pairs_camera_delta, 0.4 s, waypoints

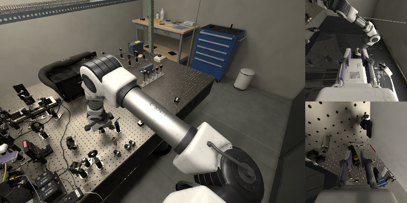R -251 145 828, 6 44 89, -55 -73 40, 25. L -450 160 419, 89 -38 27, -11 -74 -66, 29. Camera 1652, 0 -74 -67

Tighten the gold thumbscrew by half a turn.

R: position x=-1 y=+0 z=+1 rotation rx=-10.3 ry=+4.5 rz=-5.0 | L: position x=+0 y=+0 z=+0 rotation rx=+0.0 ry=+0.0 rz=+0.1
